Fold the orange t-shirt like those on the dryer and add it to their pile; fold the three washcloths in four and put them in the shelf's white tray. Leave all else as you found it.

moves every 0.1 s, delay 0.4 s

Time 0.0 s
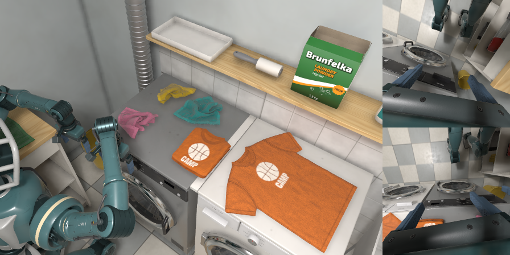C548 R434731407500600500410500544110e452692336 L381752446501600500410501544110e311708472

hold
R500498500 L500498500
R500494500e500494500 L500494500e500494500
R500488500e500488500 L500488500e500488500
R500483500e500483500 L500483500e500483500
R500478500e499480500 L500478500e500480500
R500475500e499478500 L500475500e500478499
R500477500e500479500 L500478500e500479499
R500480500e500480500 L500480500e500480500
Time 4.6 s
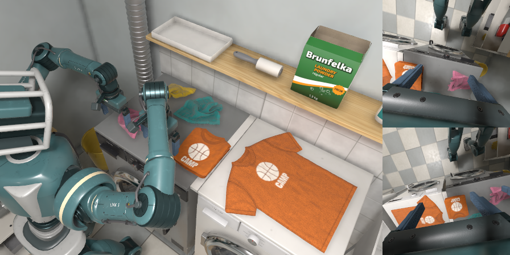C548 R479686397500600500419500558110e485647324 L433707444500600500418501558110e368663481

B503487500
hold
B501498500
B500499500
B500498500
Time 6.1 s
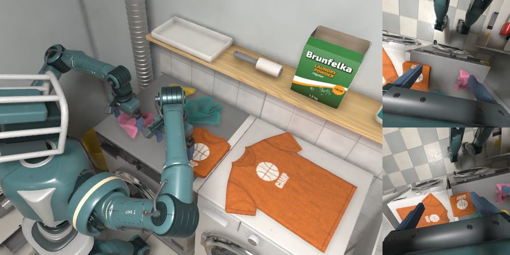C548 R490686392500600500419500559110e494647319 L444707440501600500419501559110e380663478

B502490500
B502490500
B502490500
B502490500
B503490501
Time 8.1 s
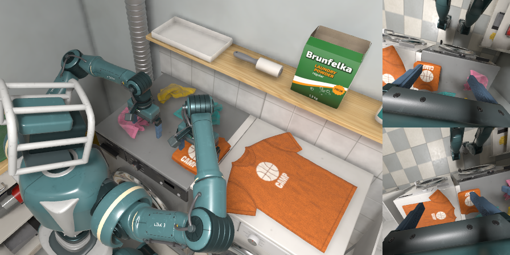C548 R507686385500600500419500559110e512647312 L461707433501600500419501559110e397663471

B500499500
hold
B501499500
B501498500
hold
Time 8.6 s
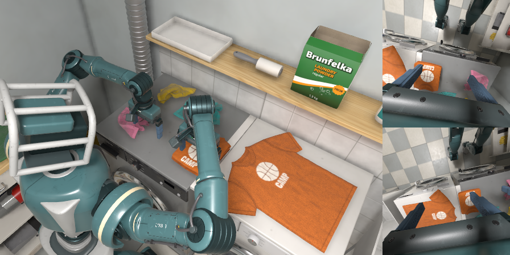C548 R508686385500600500419500559110e513647311 L462707432501600500419501559110e398663470

B500498500
B501497500
B501497500
B501497500
B500496500
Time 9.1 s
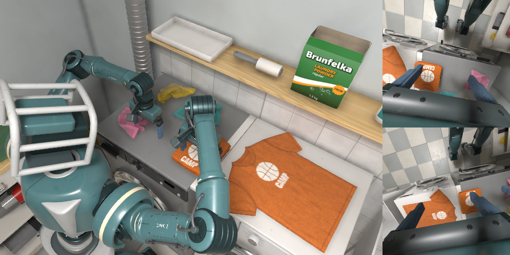C548 R509686384500600500419500559110e514647311 L463707432501600500419501559110e399663470

B501496500
B501496500
B501496500
B501496500
B501495500
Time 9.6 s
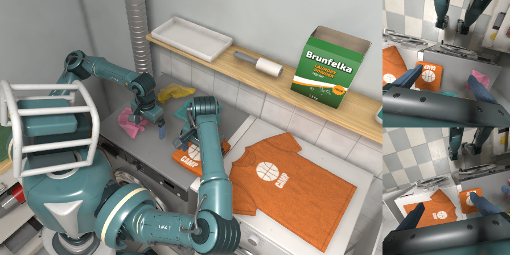C548 R510686384500600500419500559110e515647310 L464707432501600500419501559110e400663469

B501495500
B501494500
B502494499
B503493498
B500502500
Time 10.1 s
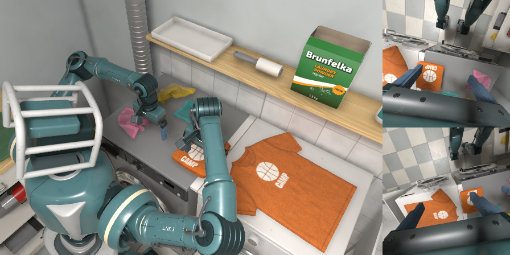C548 R512686383500600500419500559110e517647310 L466707431501600500419501559110e402663468

B499509500
B498512501
hold
hold
hold
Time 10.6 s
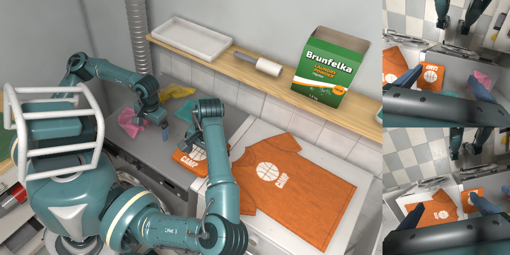C548 R513686382500600500419500559110e518647309 L467707429501600500419501559110e403663467

hold
hold
hold
hold
hold
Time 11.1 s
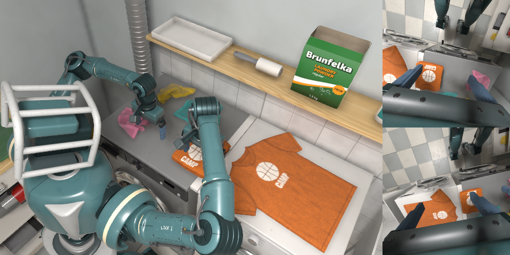C548 R511686383500600500419500559110e516647310 L465707431501600500419501559110e400663469

hold
hold
hold
hold
hold
hold
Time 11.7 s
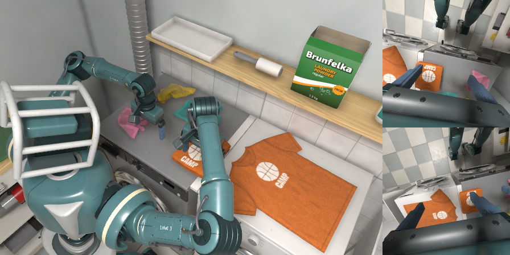C548 R510686383500600500419500558110e516647310 L464707431501600500419501558110e400663468

hold
B500501500
B499503500
B499505500
B499505500
B500499500
B498493500
B492487500
B486481500
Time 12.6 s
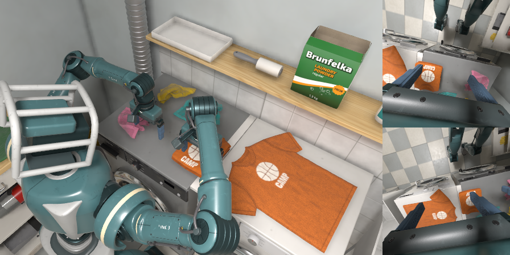C548 R509686384500600500419500558110e515647311 L463706432501600500419501558110e399663469

B482475500
B481474500
B484478500
B490486500
B496494500
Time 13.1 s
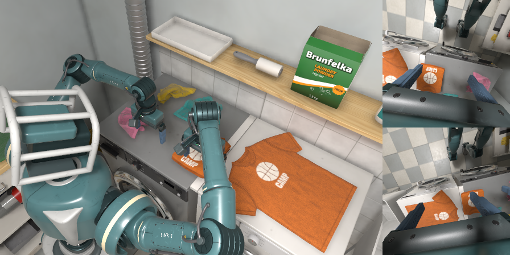C548 R511686377500600499419501558110e517647305 L465707425501600499419501558110e401663464

B500498500
B502497500
B502493500
B501490500
B502486500
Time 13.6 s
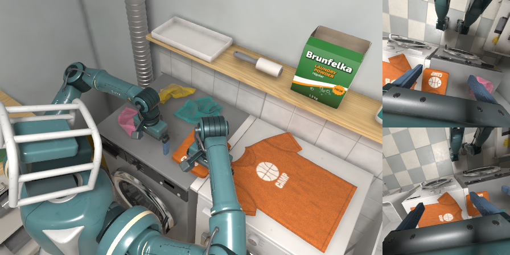C548 R515686367500600500419500558110e520647294 L469706414501600500419501558110e405663452

B502483500
B503481500
B503478500
B504476500
B504474500
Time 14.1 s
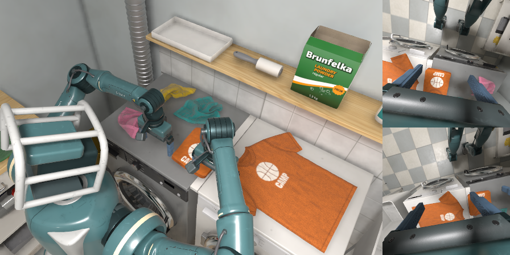C548 R519686365500600500419500558110e524647292 L473706413501600500419501558110e409663451

B504472500
B505469500
B505467500
B505466500
B506465500
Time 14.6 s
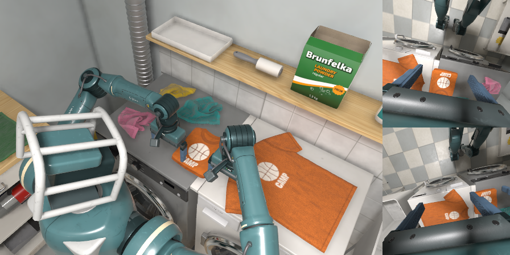C548 R530686360500600500419500558110e535647287 L484707407501600500419501558110e420663445

B506463500
B506462500
B506462500
B506462500
B506461500
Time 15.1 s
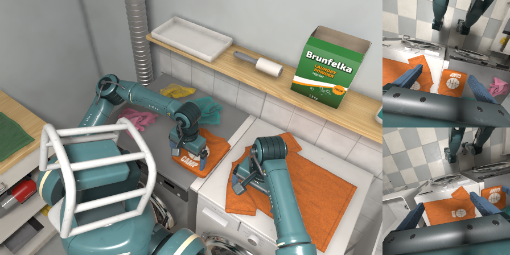C548 R548686351500600500419500558110e552647278 L502706398501600500419501558110e436663437

B506460500
B506460500
B506461500
B506462500
B506463500
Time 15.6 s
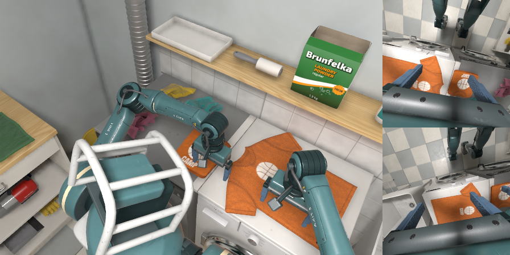C548 R567686341500600500419500558110e571647269 L521707389501600500419501558110e455663427

B506464500
B505465500
B505466500
B505468500
B505470500
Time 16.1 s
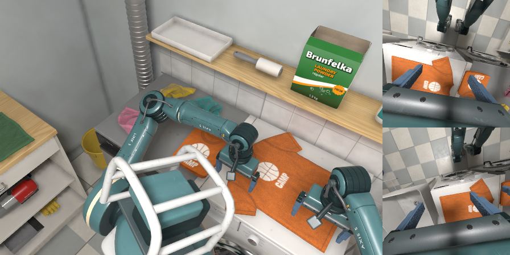C548 R586686331500600500419500558110e590647259 L540707379501600500419501558110e474663417

B504472500
B504474500
B504476500
B503479500
B503482500
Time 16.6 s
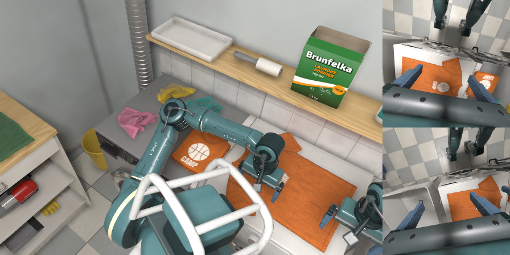C548 R602686323500600500419500558110e606647251 L556707371501600500419501558110e490663409

B502485500
B502487500
B502490500
B501493500
B500496500
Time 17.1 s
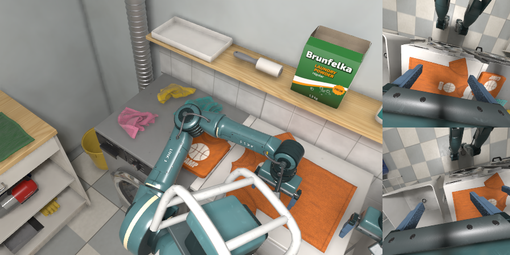C548 R613686318500600500419500558110e617647245 L567707365501600500419501558110e502663403

hold
hold
hold
hold
hold
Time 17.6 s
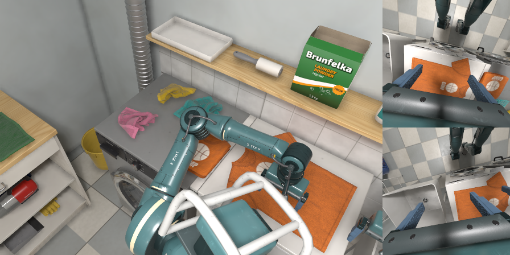C548 R617686316500600500419500558110e622647242 L570707363501600500419501558110e506663401

L499503504500497500460
L497507510500494500460
L495513517500490500460
L494517522500487500460
L493520525500484500460
L492521528500483500464
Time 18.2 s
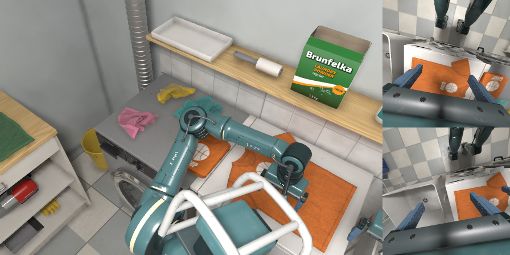C548 R616686316500600500419500558110e622647242 L570707363501600500419501558110e506663401

L492522529500482500500
L492522528500483500500
L493522528500483500500
L493521528500482500500
L493521529500482500500
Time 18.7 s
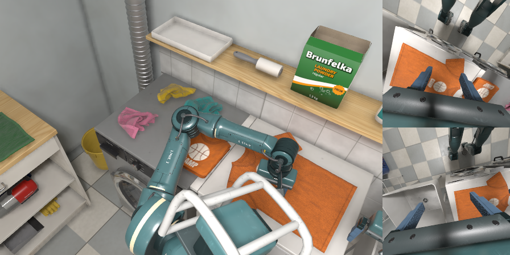C548 R616686316500600500419500558110e622647242 L567715374501600500407501537066e498668406

L492522529500483500500
L492522528500483500500e487507504
L493522529501482500500
L493521529501482500500
L492522528500483500500
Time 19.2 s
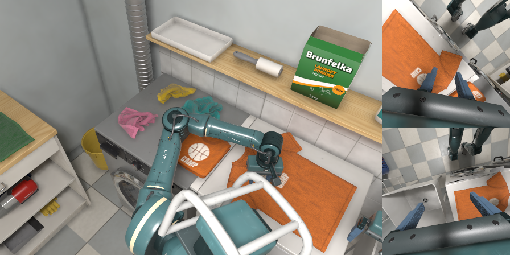C548 R616686316500600500419500558110e622647242 L562728392501600500400501501044e490675411

L492522528500483500500
L492522528500482500500
L493521529500482500500
L493522529500483500500
L493521528500483500500
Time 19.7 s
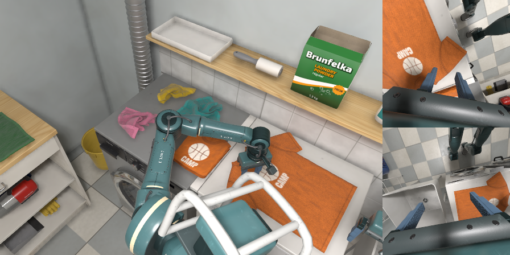C548 R616686316500600500419500558110e622647242 L558741407500600500405500469044e483680413

L492522528500483500500
L493521527501483500500
L494518524501485500500
L495513518500489500500
L497509512500493500500
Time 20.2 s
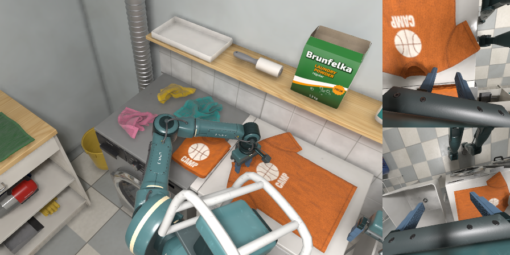C548 R616686316500600500419500558110e622647242 L554752422500600499419500442044e480687414

L499505506
L500502502501499500500
hold
L500499499500500500500
hold
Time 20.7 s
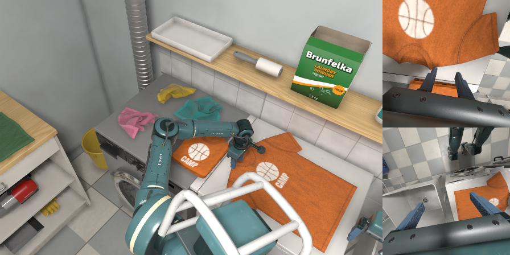C548 R616686316500600500419500558110e622647242 L550761435500600499438500422044e480691415

R501500500500501500500
R503500499501502500500
R507500498502505501500
R510501497503507502500e501506491
R513502496504510502500e501508489
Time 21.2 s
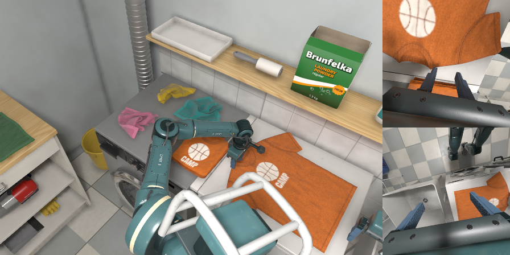C548 R616686316500600500419500558110e622647242 L550762435500600500438500421044e480691415

R516502495505512503500e502511486
R519504494506514504500e502514485
R522506493507516504500e503518483
R524508492507518505500e504521483
R526510493507519507500e504522484
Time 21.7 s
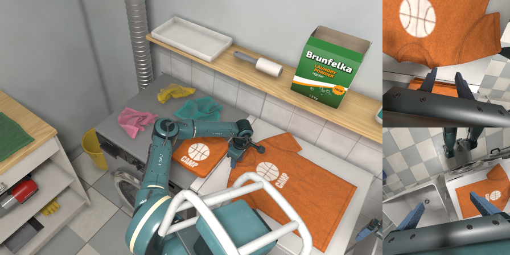C548 R621686314498600505428495569110e622650239 L550762435500600500438500421044e480691415

R526514493508520508500e504525484
R527517494507520509500e506529485
R526521496507520510500e508532489
R525525499506520512500e508534491
R522529503506520513500e509536495
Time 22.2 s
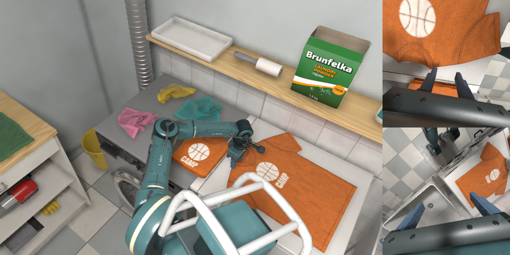C548 R634691310491598520455478586110e624660230 L550762435500600500438500421044e480691415

R519532507505519513500e510537499
R516535513503518514500e511538503
R512538519502516515500e513536509
R508539524501514514500e513535515
R502538529499512514500e513533520 Le500500499
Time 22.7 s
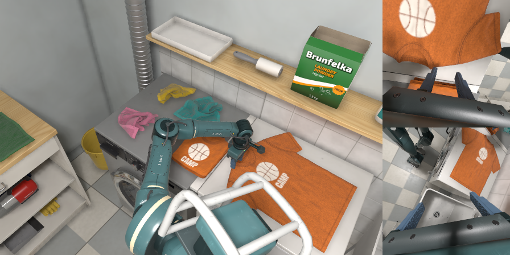C548 R647704310481591537497461592110e628678225 L550762435500600500438500421044e480691415

R496537533497510513500e514529524
R491536537495509511500e513524529 Le500499499
R488534538493507510500e513519532
R484532539492505509500e512515535
R482528538491505506500e511509537
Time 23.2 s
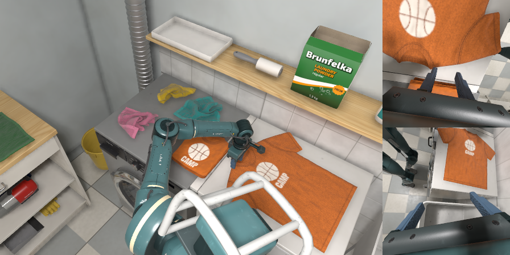C548 R651724322469583546532464588110e635698231 L550762435500600500438500421044e480691415

R480526535490504503500e509505536
R480523532489503501500e508501538
R481521529488503499500e506498536
R483519526488503497500e505492537
R486517522489503495500e503490534
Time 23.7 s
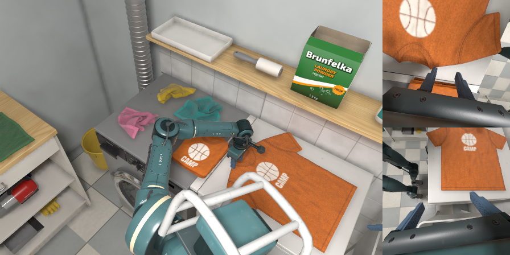C548 R644741341461583539546481587110e642708250 L550762435500600500438500421044e480691415

R489514519490503493500e502486533
R492511516490503492500e500486530
R496509514491503491500e499485528
R499508512492503490500e498484526
R502505510493504490500e498483521
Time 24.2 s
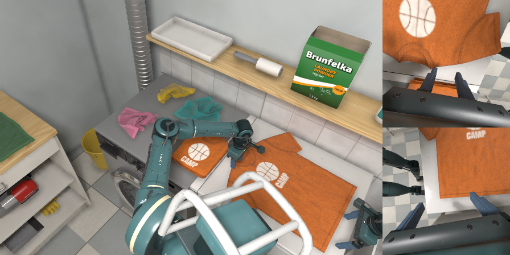C548 R634753357466592520551500586110e645706270 L550762435500600500438500421044e480691415

R503502508494503490500e496482519
R505502505495503491500e496484517
R506501505496503492500e496487513 Le500497500
R506500504497503493500e497491510
R505499503498502494500e497489509
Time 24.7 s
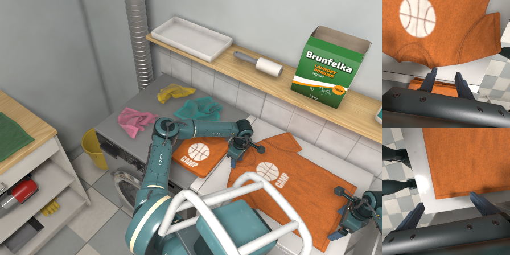C548 R633757364484598507557504582110e645697285 L550762435500600500438500421044e480691415

R504500502498501495500
R502499502499501497500
R501500500
R501500500500500499500
R500500500
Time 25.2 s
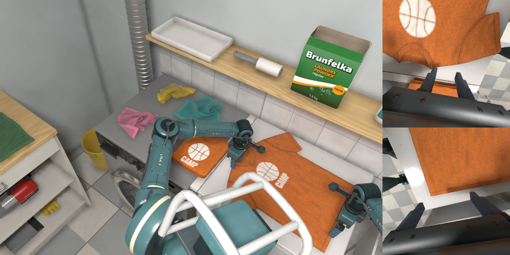C548 R636757366498600501561501579110e643690292 L550762435500600500438500421044e480691415

hold
hold
R501503500500500500460 L500502501
R501507500500500500460 L500506501
R501512501500500500460 L501510501
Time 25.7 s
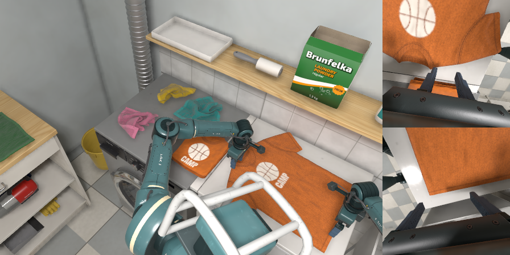C548 R636757367500600500561500579110e642689293 L550762435500600500438500421044e480691415

R501516502500500500460 L501513502
R501519502500500500460 L501516502
R501521503500500500466 L501517503
R502521503 L501517503
R502521502 L501517502
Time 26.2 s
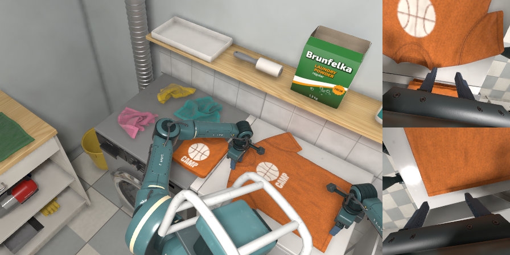C548 R637761367500600500561500579083e642690293 L551765435500600500438500421044e481692415

R502522502 L501517502
R502521502 L501516502
R502520502 L501516502
R501518502500501500500 L501514502
R500513502 L501510502
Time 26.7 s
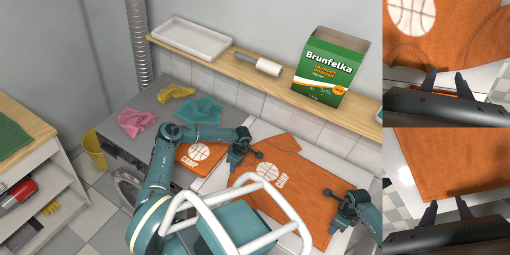C548 R637771368500600500561500579044e642696296 L551773437500600500438500421044e483696415

R501508501 L500507501
R501504500 L500503500
L500501500
hold
hold
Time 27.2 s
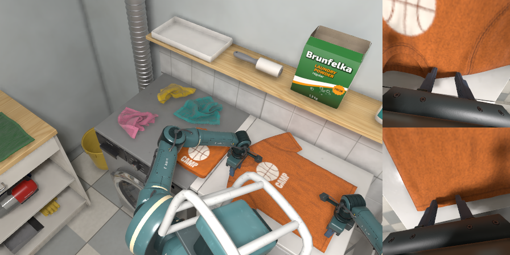C548 R638781369500600500562500578044e641701298 L551782438500600500438500421044e485701414

L500501500
R500502501 L500502500
R500503501 L500503500
R500504500 L500504500
R500503500 L500504500
R500503500 L500503500
R500503500 L500503500
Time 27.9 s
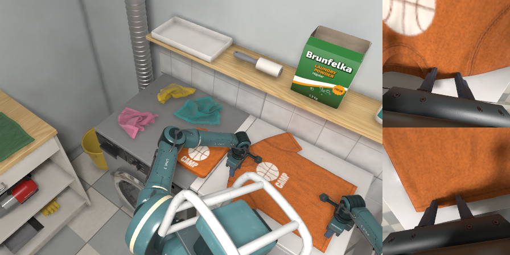C548 R638782369500600500562500578044e641701299 L551782438500600500438500421044e485701414

R500503500 L500504500
R500503500 L500504500
R500504500
hold
R500503500
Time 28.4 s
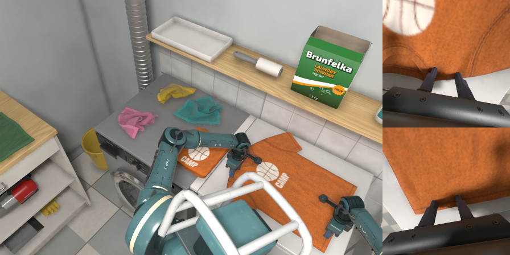C548 R638784369500600500562500578044e640702299 L551784438500600500438500421044e486702414

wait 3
R500503500500500500497 L500504500499500500497
hold
R500504500500500500497 L499504500500500500497
hold
R500503500500500501497 L499504499499500501497
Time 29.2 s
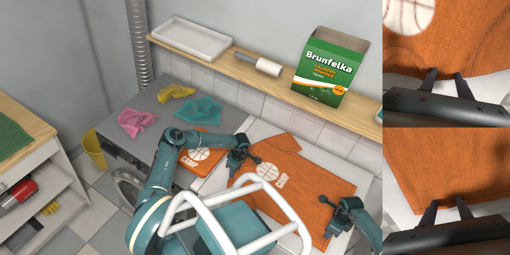C548 R638785369500600500562500578044e640703299 L551784438500600500438500421044e486702414

L499504500499500501500
R501504500500500500497 L499504500500500501497
hold
R500504499499500500497 L499504499500500500497
hold
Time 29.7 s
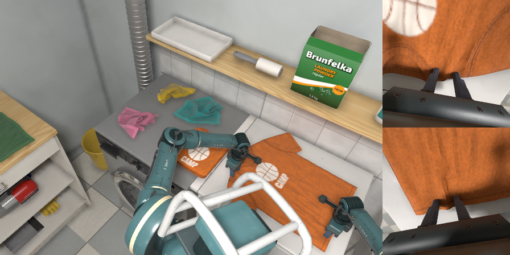C548 R638785369500600500562500578036e640703299 L552784438501600500438501421035e485702414

R500504500500500500497 L499504500499500501497
hold
R500503499500500500497 L500503500500500501497
L499504500
R501504500499500500497 L499504500499500500497
